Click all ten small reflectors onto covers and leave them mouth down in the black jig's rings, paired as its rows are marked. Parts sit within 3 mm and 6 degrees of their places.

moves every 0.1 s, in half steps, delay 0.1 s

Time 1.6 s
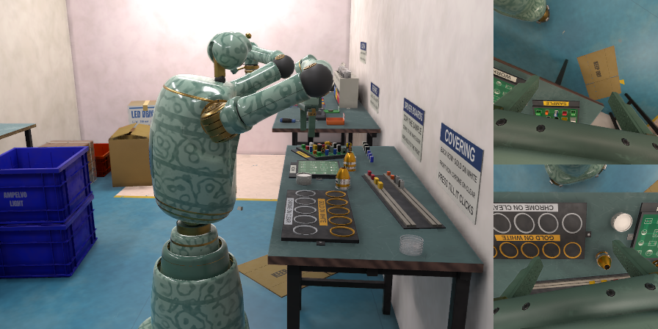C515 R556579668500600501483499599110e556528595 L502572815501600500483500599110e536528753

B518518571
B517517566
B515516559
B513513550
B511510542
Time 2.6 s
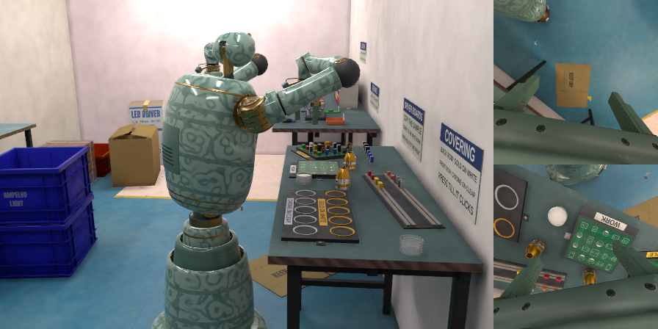C515 R559579714500600500454499589110e582528645 L462573837501600500454500589110e514528789

hold
hold
hold
hold
R512504505500502500460
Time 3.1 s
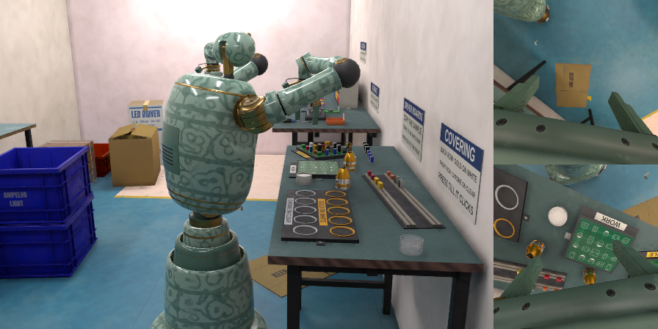C515 R559579713500600501454499589110e582528645 L462572837501600500454500589110e514528789

R527512514500506500460
R543520524500510500462
R558526532500512500500
R571530538500512500500
R577532544500512497500
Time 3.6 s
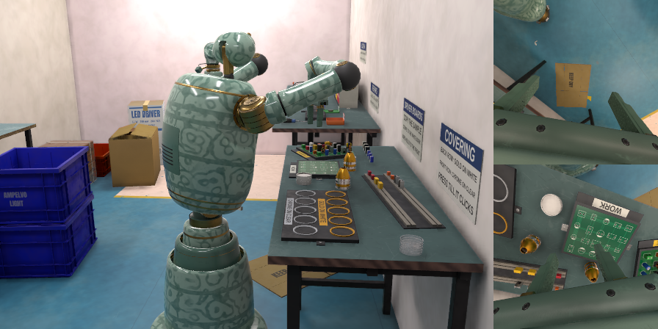C515 R572585721499600500462499592057e583531649 L462572837501600500454500589110e514528789

R580534543500512497500
R580536543501512499500
R580536543501512499500
R580536543500512497500
R577540544500512497500
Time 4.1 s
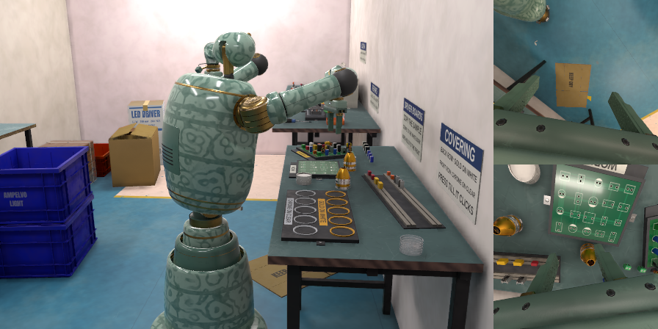C515 R592594732499600500472500596057e583536659 L462572837500600500454500589110e514528789

R575544542501512499500
R562544536503512497500
R546544526501512496500
R529538516500510497500
R514530508501508499500
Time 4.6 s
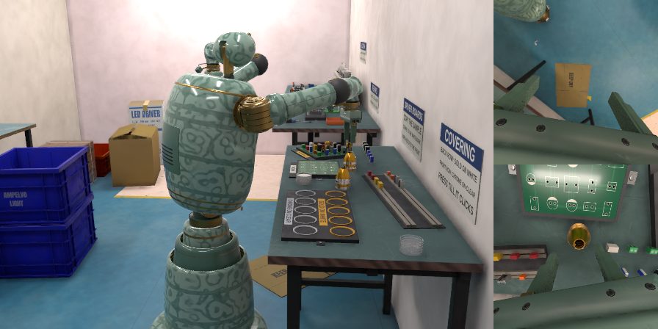C515 R609607741500600500484500599057e580547675 L462572837500600500454500589110e514528789

R504516504
hold
hold
hold
hold
hold
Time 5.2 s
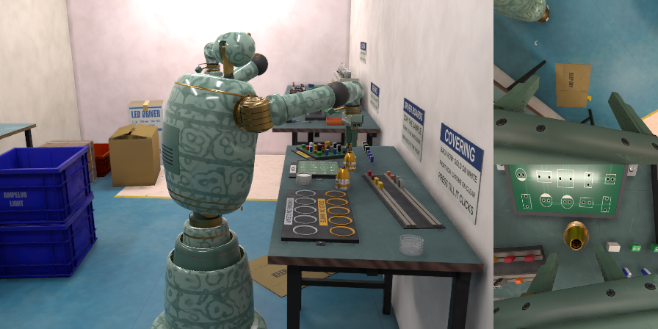C515 R610609742500600500485500599057e580549676 L462572837501600500454500589110e514528789

hold
R499498499
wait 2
R497516500
R496536502
R497552500
R497554500
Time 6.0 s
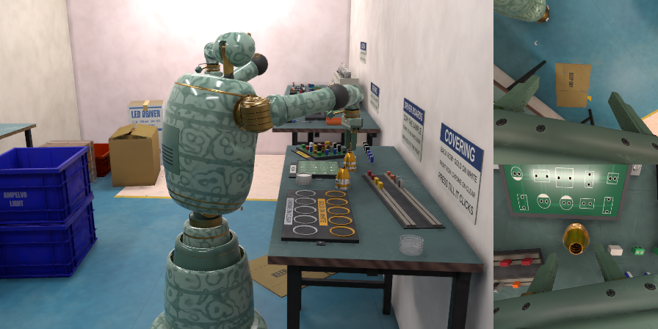C515 R609614742500600500485500599057e581551676 L462572837501600500454500589110e514528789

R499542499
R499526499
R499512499
R500504500
hold
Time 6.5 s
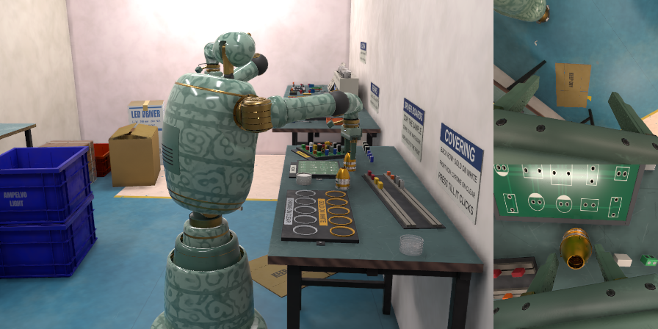C515 R609623742500600500486500599057e581557676 L462572837501600500454500589110e514528789

hold
R499498499500500500480
hold
hold
hold
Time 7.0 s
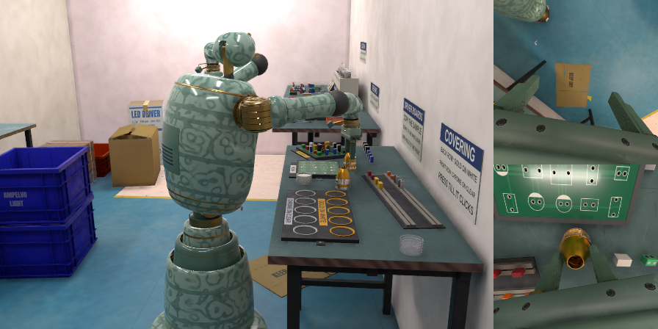C515 R609623742500600500486500599042e581557676 L462572837501600500454500589110e514528789

R499496499500500500495
R499484499
R500468500
R500454500
R493448496
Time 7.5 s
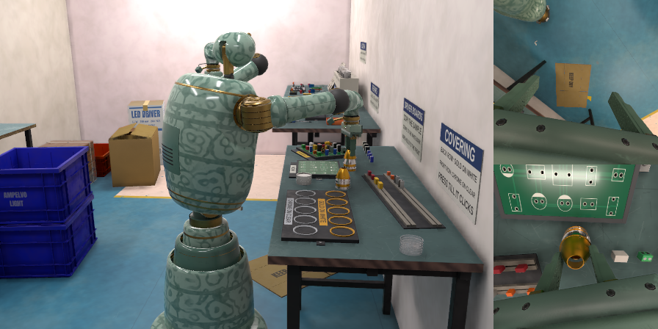C515 R609617742500600500486500599042e581553676 L462572837500600500454500589110e514528789

R471456476
R443474453
R425490437
R417498431e522494417
R414504429
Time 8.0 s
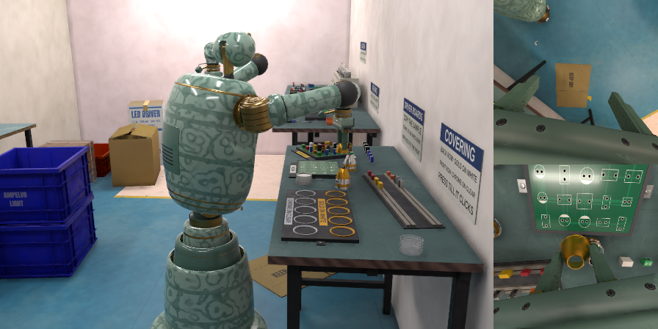C515 R594610730501600501485500599042e586547658 L462572837501600500454500589110e514528789

R414508429
R414508429
R414508429
R414508429
R417510431499500504500
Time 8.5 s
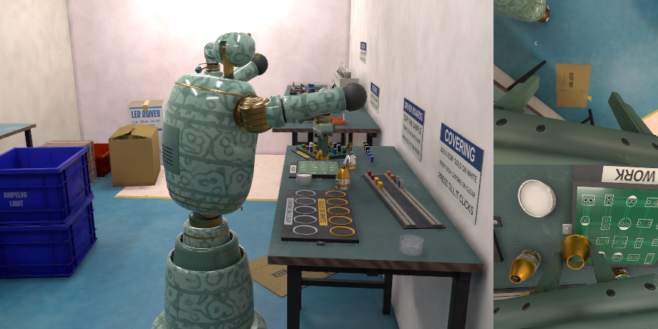C515 R574612712501600501485500599042e588547643 L462572837501600500454500589110e514528789

R424512438
R436514449
R455516464
R472516477
R485510489500500500500
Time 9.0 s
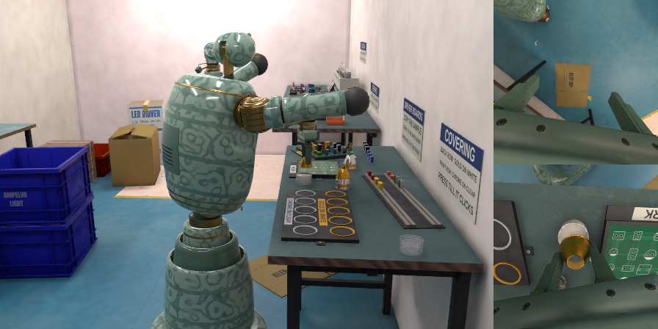C515 R557617698500600500485500599042e588550634 L462572837501600500454500589110e514528789

hold
hold
hold
R497518500
R496536502
R497532500
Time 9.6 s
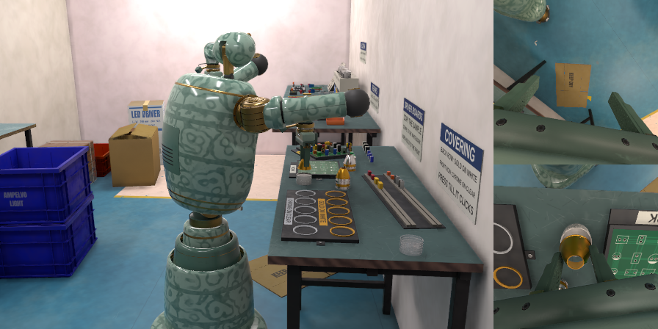C515 R556620698500600500485500599042e588552635 L462572837501600500454500589110e514528789

R500518500
R499508499
R497504500
R500504500
R500506500
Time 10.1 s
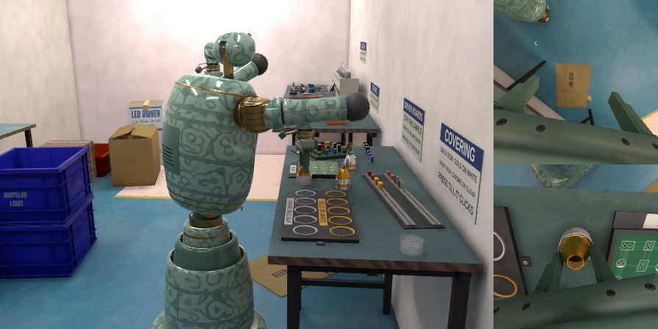C515 R556624698500600500486500599042e589554635 L462572837501600500454500589110e514528789

R499506499
R499506499
R499510499
R499514499
R499520499
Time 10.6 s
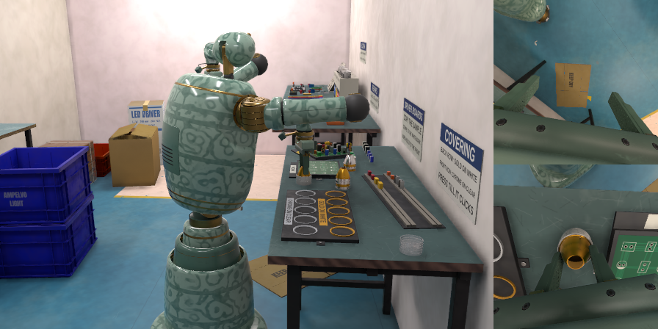C515 R556625698501600500486500599042e589555635 L462572837501600500454500589110e514528789

R499524499
R500528497
R500530497
hold
hold
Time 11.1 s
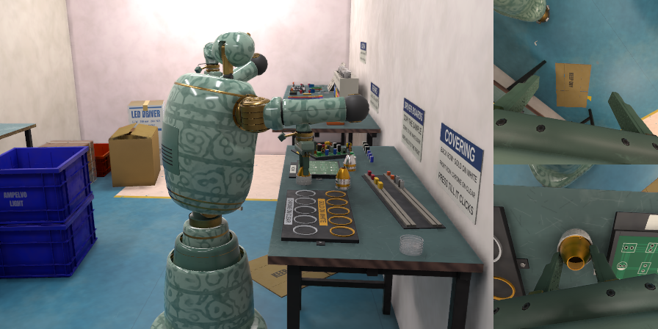C515 R556626698501600500485500599043e589555635 L462572837501600500454500589110e514528789

hold
hold
R500530497
hold
R500532497
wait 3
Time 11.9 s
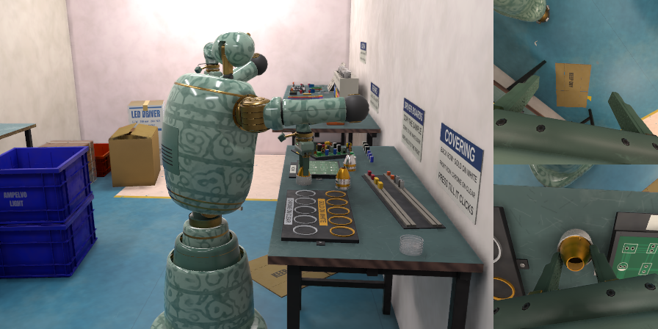C515 R556626698501600500485500599044e589555636 L462573837501600500454500589110e514528789

R500520497
R500506497
R501490499
R501470499
R502446491
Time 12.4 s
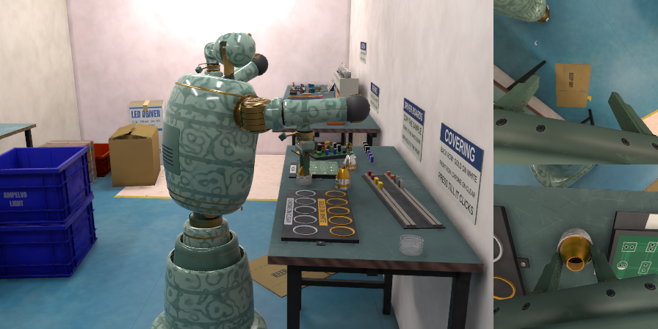C515 R557623698500600500486500599043e589554635 L462572837500600500454500589110e514528789

R508434480
R522438455
R534450431
R539470416
R543486409
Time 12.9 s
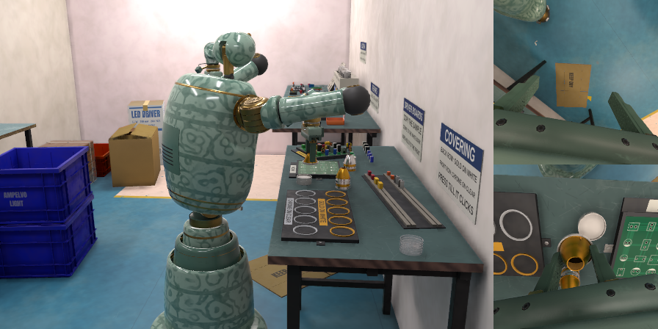C515 R563609684500600501485499599043e583546615 L462572837501600500454500589110e514528789

R544496408
R544504408
R544514410
R542524416
R534538431
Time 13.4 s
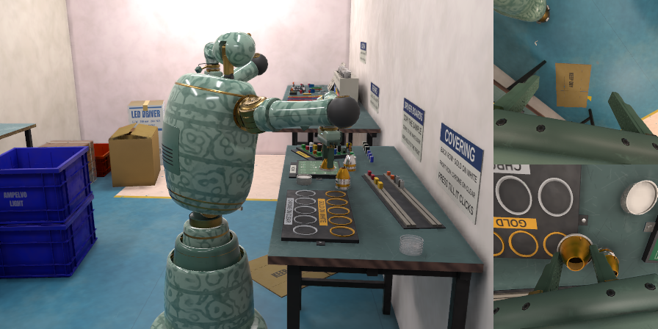C515 R576611660500600501485499599043e567553588 L462572837501600500454500589110e514528789

R522548450
R513546471
R505534488
R501518496500500500500
R499506499
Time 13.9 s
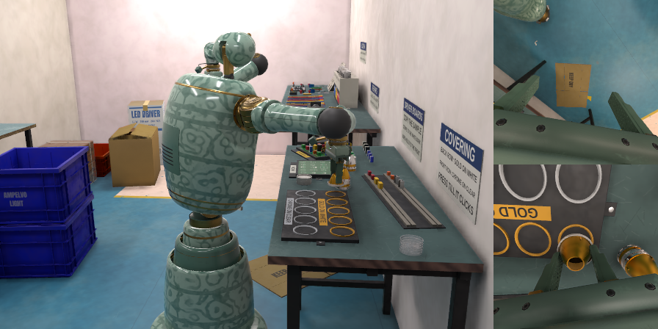C515 R579621653500600500486500599043e563557583 L462572837501600500454500589110e514528789

hold
hold
R500510500
R500522500
R500530500
R499534499
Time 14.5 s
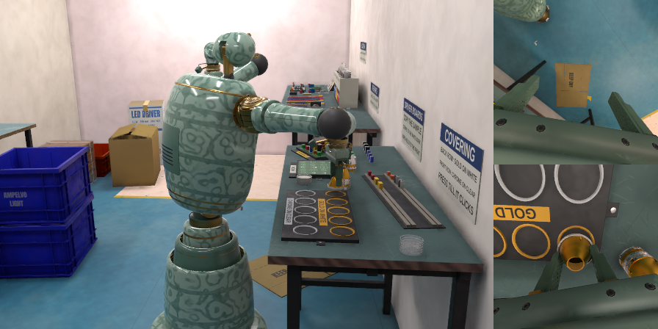C515 R579625653500600500486500599043e563558583 L462572837501600500454500589110e514528789

R499526499
R500516500
R500508500
R497504500500500500514
hold
